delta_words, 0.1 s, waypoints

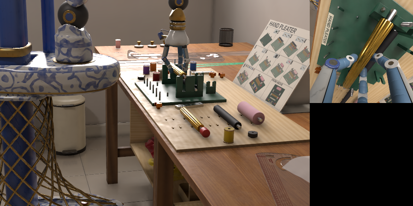R 89 434 1884, 0 100 -2, 98 0 21, 32, tips 0 -18 148, 20 17 150, -22 19 151. Base. Camera 1338, 1 29 96, 100 -2 0

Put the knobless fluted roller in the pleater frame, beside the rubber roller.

R up 2 near 1 tipaway 1 close 15t500515493i497490498m501493499 B500500500
